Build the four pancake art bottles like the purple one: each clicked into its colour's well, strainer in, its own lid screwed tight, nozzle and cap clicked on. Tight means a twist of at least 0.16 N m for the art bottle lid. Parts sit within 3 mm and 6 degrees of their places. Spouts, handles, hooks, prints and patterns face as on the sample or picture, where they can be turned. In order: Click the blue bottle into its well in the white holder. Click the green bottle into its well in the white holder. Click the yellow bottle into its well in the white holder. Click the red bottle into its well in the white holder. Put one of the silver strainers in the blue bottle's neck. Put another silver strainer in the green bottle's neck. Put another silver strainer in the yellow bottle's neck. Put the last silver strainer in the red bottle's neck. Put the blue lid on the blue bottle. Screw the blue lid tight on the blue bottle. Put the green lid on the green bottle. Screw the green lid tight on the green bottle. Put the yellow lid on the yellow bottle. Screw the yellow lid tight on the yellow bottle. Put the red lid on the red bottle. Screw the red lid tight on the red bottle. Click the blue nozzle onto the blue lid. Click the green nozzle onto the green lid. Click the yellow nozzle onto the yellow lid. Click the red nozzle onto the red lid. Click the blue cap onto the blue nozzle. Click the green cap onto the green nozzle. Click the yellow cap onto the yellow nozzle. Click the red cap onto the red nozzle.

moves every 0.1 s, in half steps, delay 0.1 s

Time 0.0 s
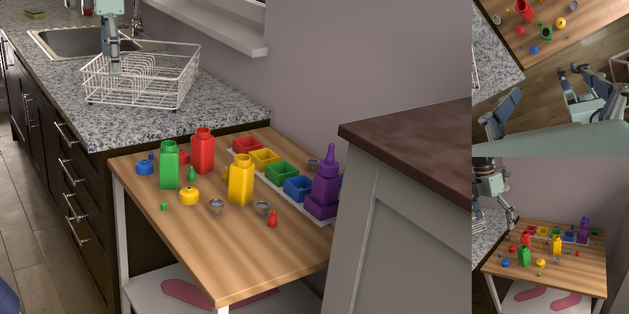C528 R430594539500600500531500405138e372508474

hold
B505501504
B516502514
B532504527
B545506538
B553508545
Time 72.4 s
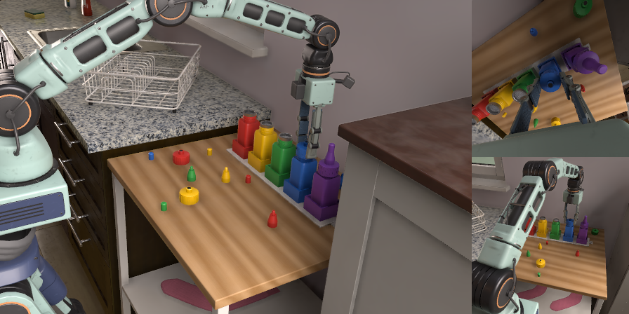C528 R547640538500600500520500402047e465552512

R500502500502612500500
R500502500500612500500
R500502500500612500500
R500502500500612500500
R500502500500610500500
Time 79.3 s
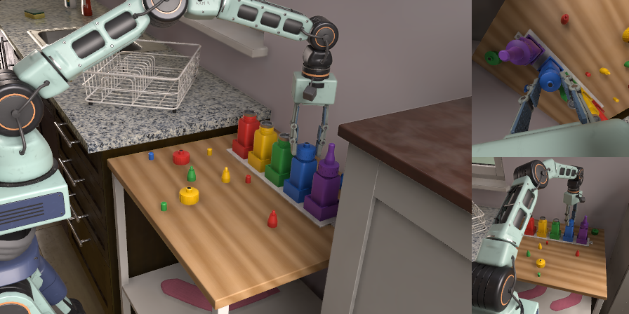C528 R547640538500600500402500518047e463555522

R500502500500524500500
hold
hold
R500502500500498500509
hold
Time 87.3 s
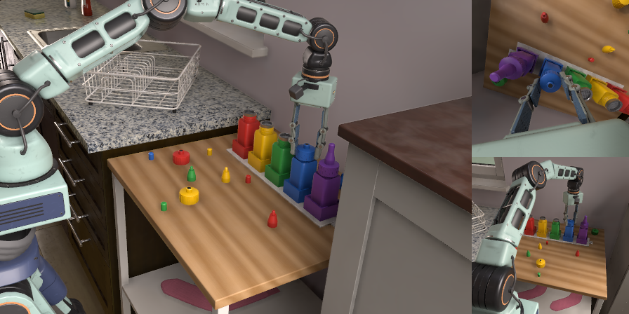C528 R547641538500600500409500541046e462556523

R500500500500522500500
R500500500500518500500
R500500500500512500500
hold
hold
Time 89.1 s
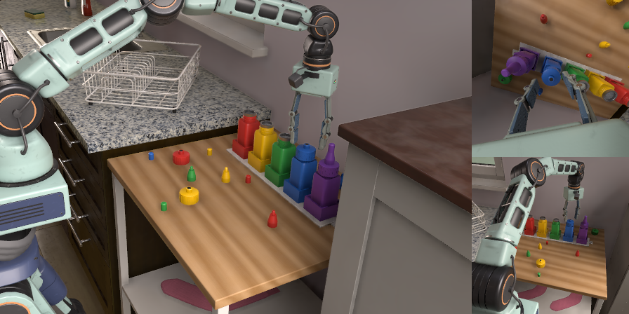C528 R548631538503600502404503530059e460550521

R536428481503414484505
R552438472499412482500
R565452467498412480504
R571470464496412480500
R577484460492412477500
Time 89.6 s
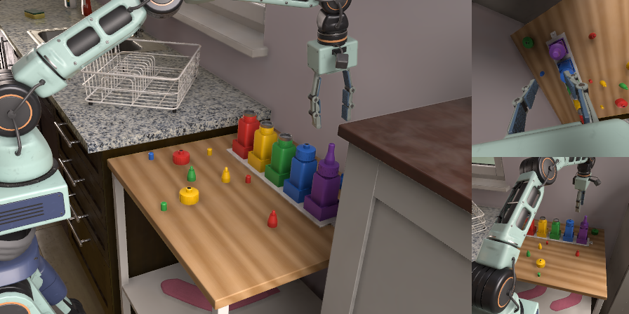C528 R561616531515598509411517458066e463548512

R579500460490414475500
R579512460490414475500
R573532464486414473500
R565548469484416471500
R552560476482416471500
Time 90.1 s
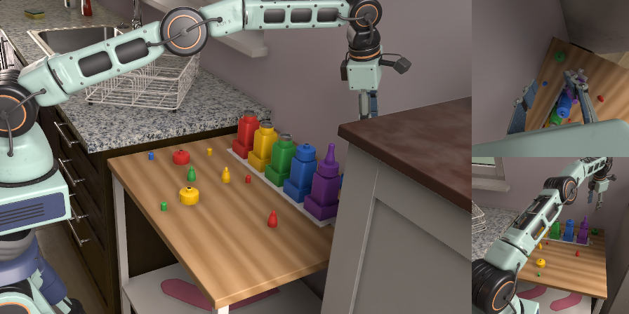C528 R582621520528594517482523404066e476565498

R544572479480416470500
R533580485478418468500
R525582490476424468500
R516584495486454479500
R510588497495484492500
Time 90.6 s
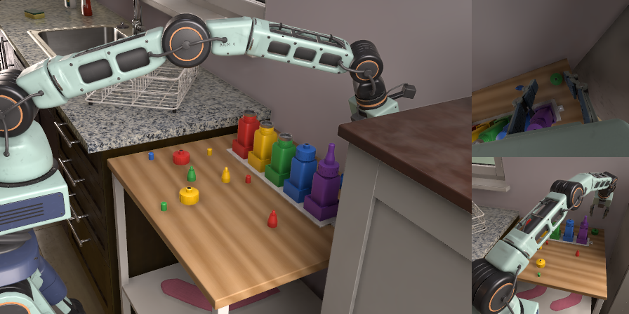C528 R591640516538590523548503412066e477566493

R506586496
R504574498e509534507
R502560500
R500544502
R500522500
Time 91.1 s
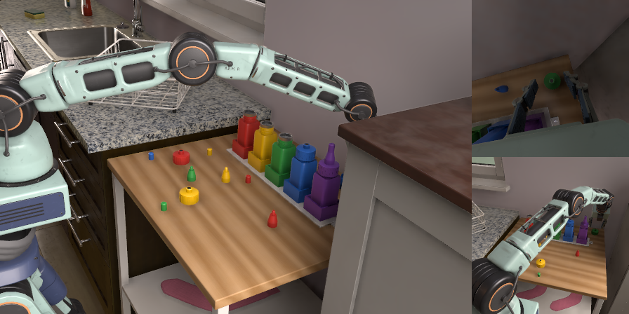C528 R592660516539589524550501414066e480575493

R500506498
hold
hold
R500514500
R500528500
R500536500
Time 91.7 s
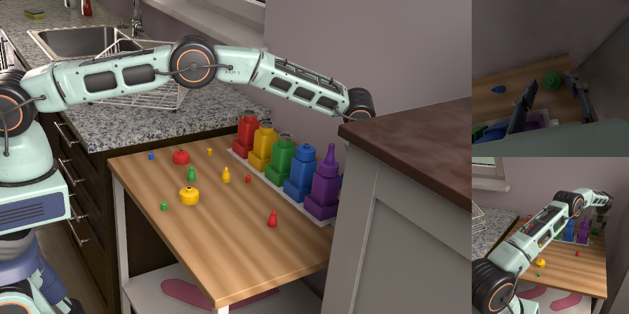C528 R592663516539589523550501413066e480578493

R500532500
R500522500
R500514500
hold
R500500500
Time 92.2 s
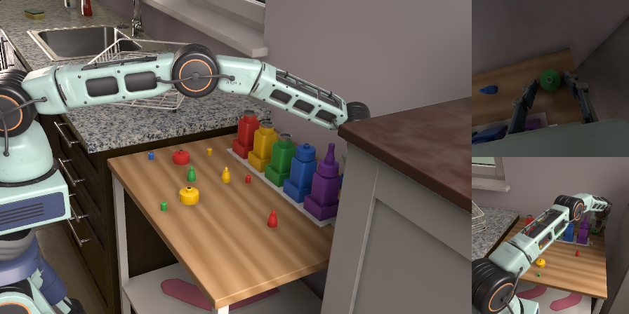C528 R592670516539589523550501413066e481581493

R500500500500500500479
R500500500
hold
hold
hold
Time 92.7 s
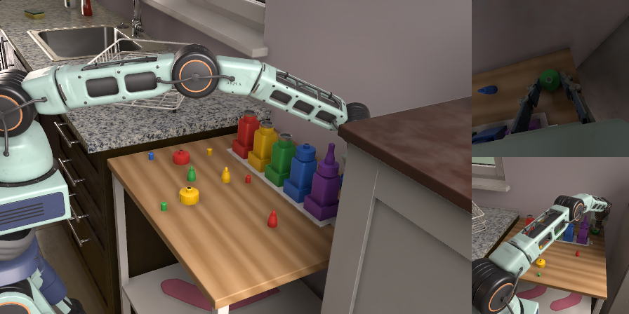C528 R592670516539589523550501413046e481581493

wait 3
R500478500
R498454502
R494428506
R485416509
R477406514
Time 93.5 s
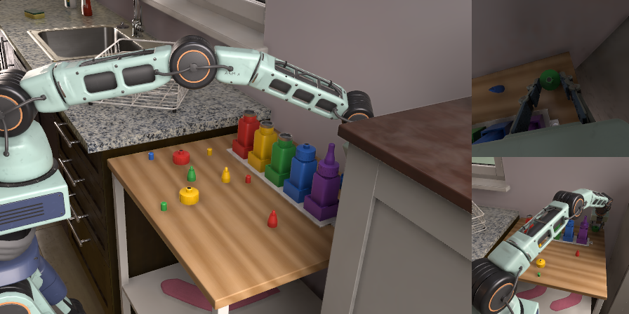C528 R591658516539589524550501413046e479571494

R466408521
R455416533
R445426540
R434438547
R428450552
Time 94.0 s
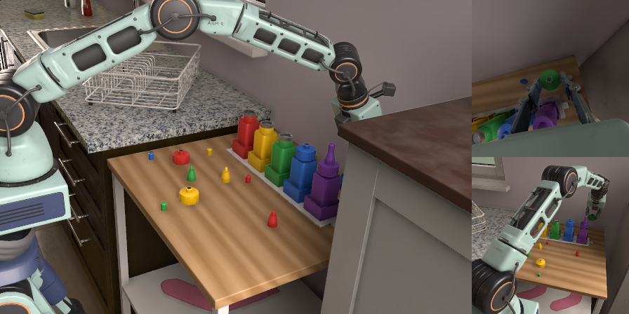C528 R580636524540589523550501413046e466547498

R423464556
R419472556
R417480558
R417484560
R417490560
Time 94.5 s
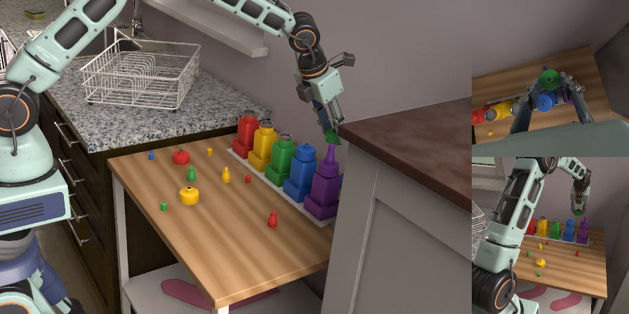C528 R560628538540589523550500413046e453533503

R417496560
R419506558
R428514552
R447526538
R470532522
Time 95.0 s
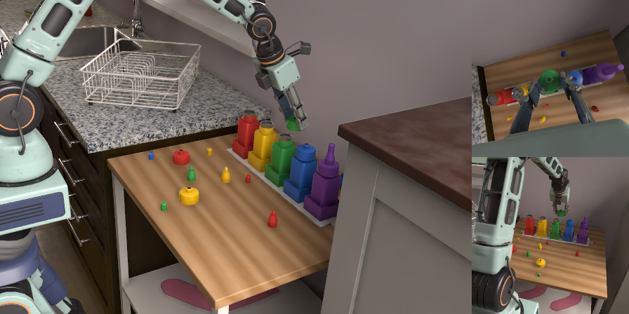C528 R538628553539589523550500413046e438524509

R487526507
hold
R500500500
hold
hold
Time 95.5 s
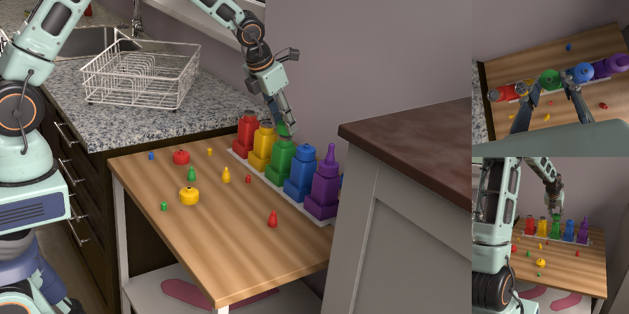C528 R534632556539589523550500414046e437524511

hold
R500512500
R500524502e507508511
R500528502e507510511
R500522502
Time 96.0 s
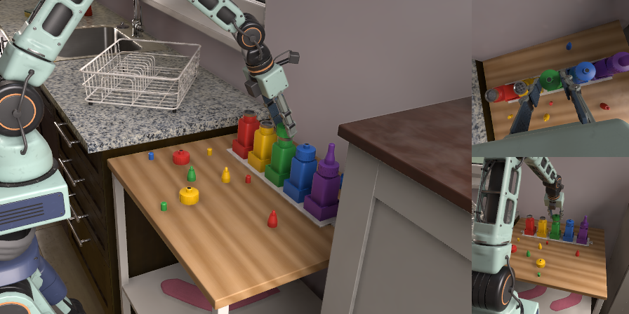C528 R534636556539589523550501414046e439525512

R500518498
R500512500
R500506500
hold
hold
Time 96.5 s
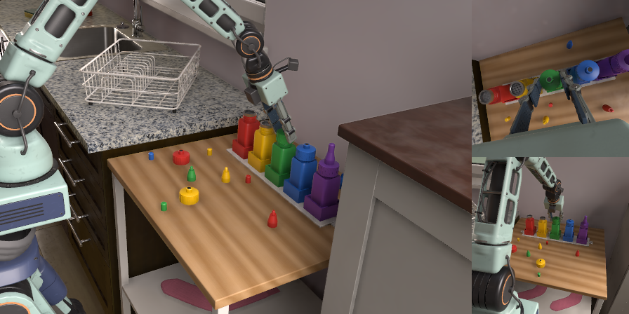C528 R534638556539589523550500414046e440526513

R498506500500500500509
hold
hold
hold
R502498500495500508500
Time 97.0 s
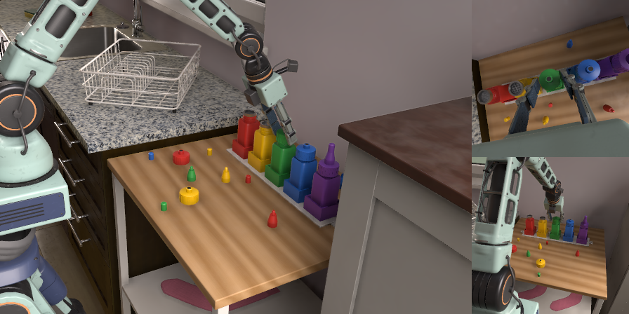C528 R534639556539589523550500414056e440526513

R504498502491500517500
R506500504486500525500
R506500500484500527500
R506500502484500527500
R504500502484500527500
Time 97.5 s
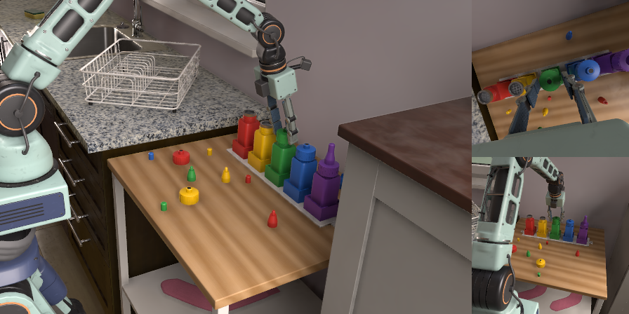C528 R535639557519597512550500414056e447535519

R504502502484500527500
R506502502484500527500
R504502502486478521500
R502500500493438509500
R500498498500408502500
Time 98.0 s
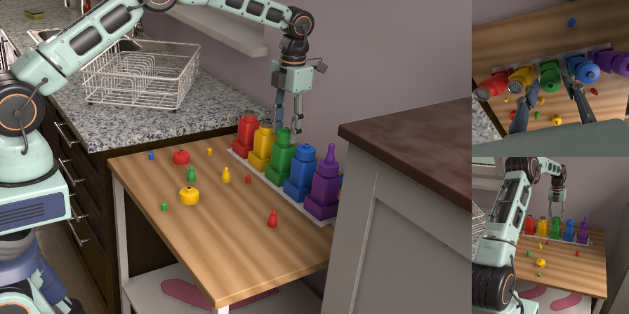C528 R536639557500600500567500426056e458549523

R498498498500400500500
R500500502500398500500
R500500502500398500500
R500500500500398500500
R500500500500400500500
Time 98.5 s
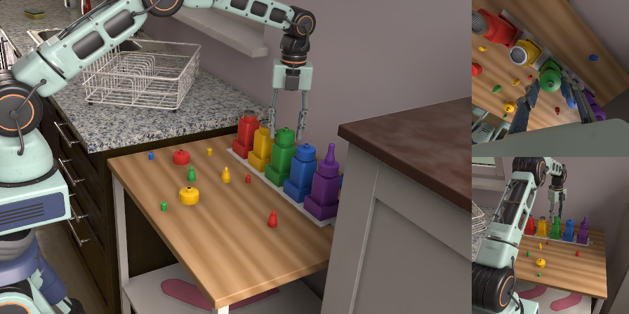C528 R536639557500600500599500512056e460548518

R500500500500400500500
R500500500500400500500
R500500500500398500500
R500500500500398500500e507500489
R500500500500420500495
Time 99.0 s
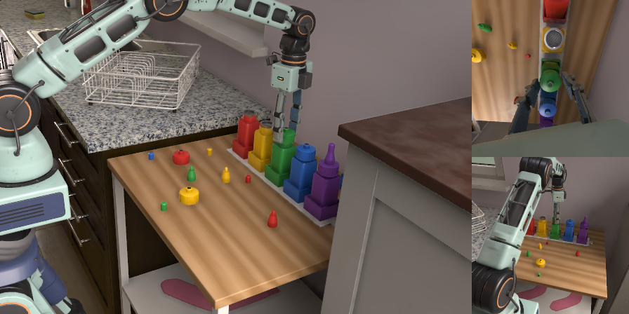C528 R536639557500600500549500587056e462548514

R500500500500456500500
R500502500500484500500
hold
hold
R500500500500500500494
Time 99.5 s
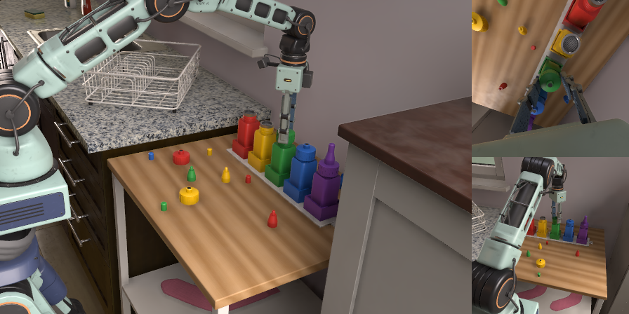C528 R536639557500600500530500596051e463549513

hold
hold
hold
R500500500500546500500
R500502500500592500500
R500502500500612500500
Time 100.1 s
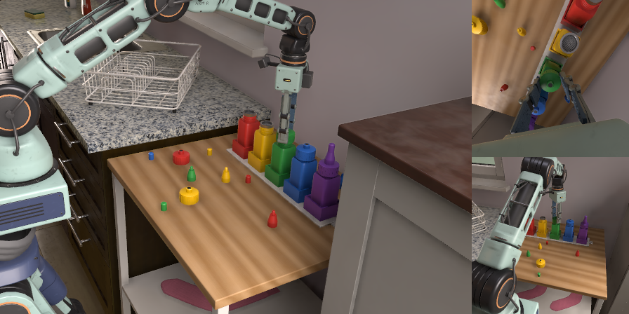C528 R536639557500600500550500586046e462548514

R500502500500612500500
R500502500500610500500
R500502500500610500500
R500502500500612500500
R500502500500610500500
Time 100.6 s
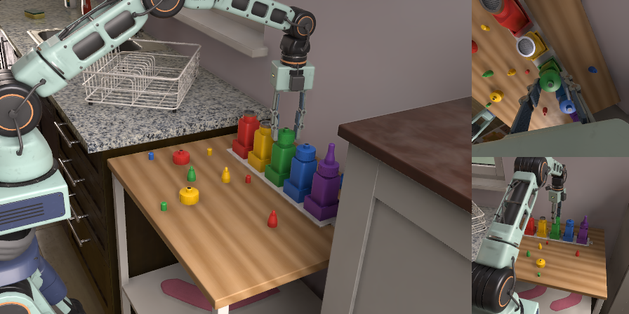C528 R536639557499600500599500511046e460548518

R500502500500610500500
R500502500500610500500
R500502500498610500500
R500502500498610500500
R500502500500610500500e490506525
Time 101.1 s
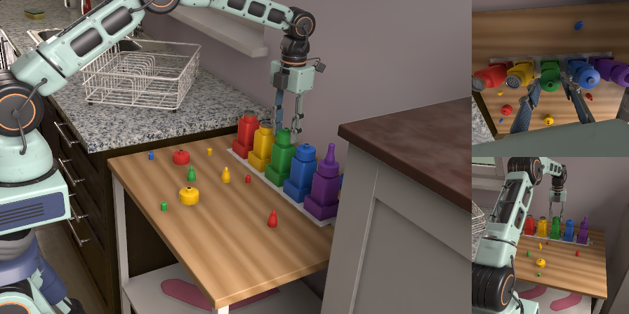C528 R536640557499600500551500414046e458549524

R500502500500610500500
R500502500500610500500
R500502500500610500500
R500502500500610500500
R500502500500610500500
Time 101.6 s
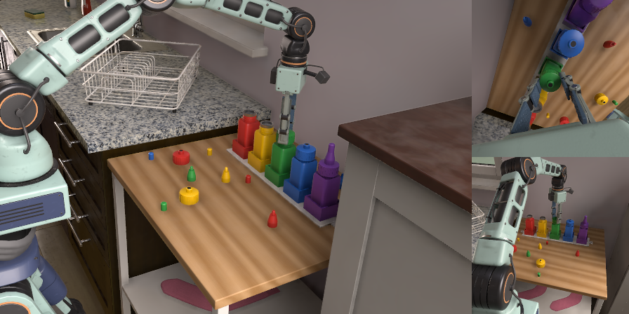C528 R536640557499600501452500412046e455551529

R500502500500610500500
R500502500500610500500
R500502500500610500500
R500502500500602500500
R500502500500566500500
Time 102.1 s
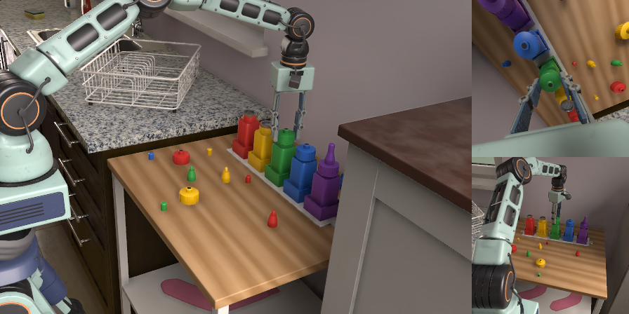C528 R536640557500600501401500486046e454552533

hold
R500502500498504500500
hold
hold
R500502498500498500509
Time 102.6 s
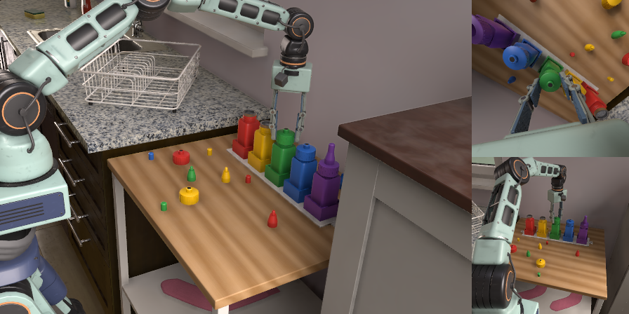C528 R536640557500600500401500516046e453553534

hold
R500502500500500500500
hold
R500498500500492500500
R500498500500454500500
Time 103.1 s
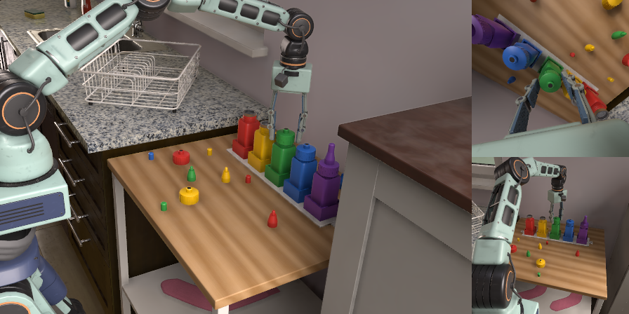C528 R536640557500600500401500515056e453553534

R500498500500414500500e505496490
R500498500500396500500
R500498500500392500500
R500500500500390500500
R500500500500388500500
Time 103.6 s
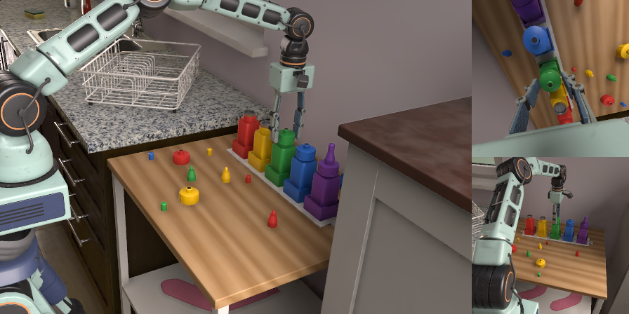C528 R536640557500600500423500436055e454551530

R500500500500390500500
R500500500500392500500
R500500500500390500500
R500500500500390500500
R500500500500392500500
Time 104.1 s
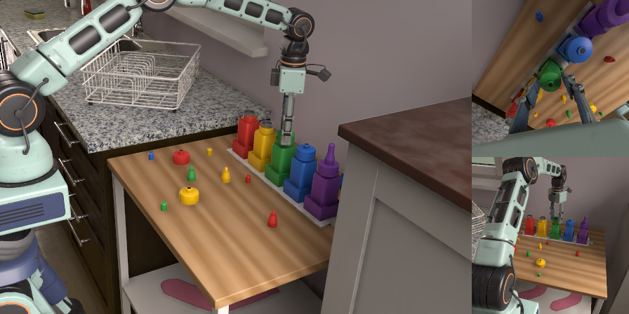C528 R536640557500600501515501401055e457549525

R500500500500392500500
R500500500500392500500e507498489
R500500500500390500500
R500500502500392500500
R500500500500390500500
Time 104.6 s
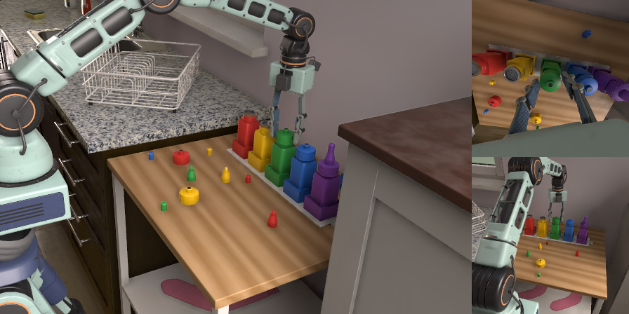C528 R536640557500600500592501461055e459549520

R500500498500390500500
R500500500500390500500
R500500502500390500500
R500500500500398500495
R500500500500434500500
